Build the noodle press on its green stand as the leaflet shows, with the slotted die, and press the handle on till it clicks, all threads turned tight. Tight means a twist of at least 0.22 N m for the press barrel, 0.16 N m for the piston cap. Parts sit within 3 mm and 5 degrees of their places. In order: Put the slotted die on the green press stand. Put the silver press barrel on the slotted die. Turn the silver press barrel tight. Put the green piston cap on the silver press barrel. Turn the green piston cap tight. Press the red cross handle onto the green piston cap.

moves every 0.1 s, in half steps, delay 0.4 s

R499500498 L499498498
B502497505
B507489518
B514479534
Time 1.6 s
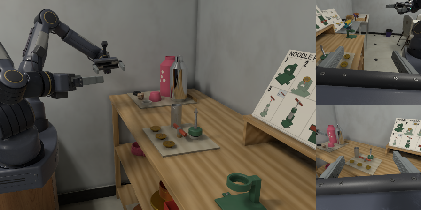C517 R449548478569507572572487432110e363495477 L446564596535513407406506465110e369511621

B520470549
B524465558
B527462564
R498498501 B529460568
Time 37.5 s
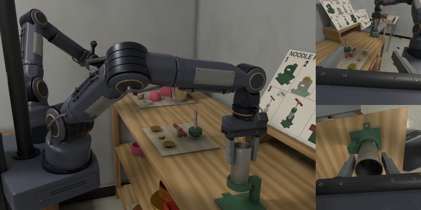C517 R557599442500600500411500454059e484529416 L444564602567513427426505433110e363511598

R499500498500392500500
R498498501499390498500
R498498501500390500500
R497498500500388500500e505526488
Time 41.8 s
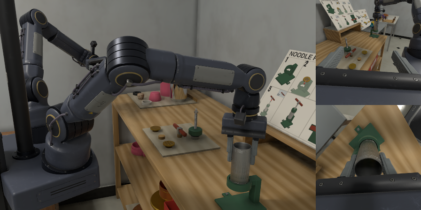C517 R557599442500600500414500550049e483524421 L444564603567513427426505433110e363511598

hold
hold
hold
hold
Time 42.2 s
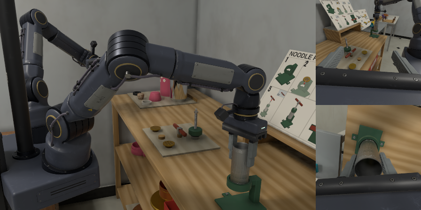C517 R557599442500600500439500580059e483523423 L444564602567513427426505433110e363511598

R497498500499452498500e498510486
R496498498499406498500
R497500497500390500500
R497498500500388500500
R497498500500386500500
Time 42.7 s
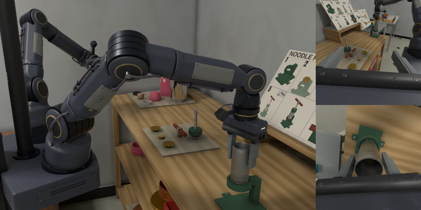C517 R557599442500600500429500570059e483524421 L444564602567513427426505433110e363511598

R497498500500388500500e505524481
R498500501500392500500
R499500498500390500500
R497498500500388500500
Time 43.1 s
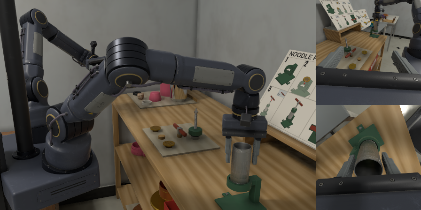C517 R557599442500600500400500494059e483527418 L444564602567513427426505433110e363511598

R497498500500388500500
R497498500500390500500e506526485
R499498498500388500500
R499498498500390500500
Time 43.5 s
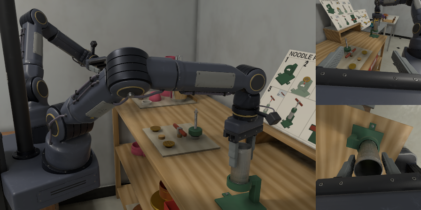C517 R557599442500600500437500422059e484532414 L444564602567513427426505433110e363511598

R499498498500390500500
R497500500500390500500
R497500500500390500500e505526488
R497498500500390500500
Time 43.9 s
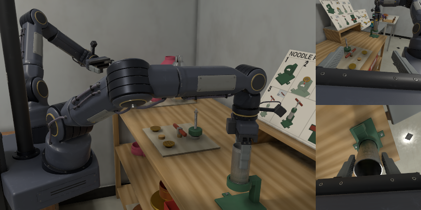C517 R557599442499600500516500401059e485537411 L444564602567513427426505433110e363511598

R499498498500388500500
R498498501500390500500
R498500501500390500500
R497498500500388500500e506524492
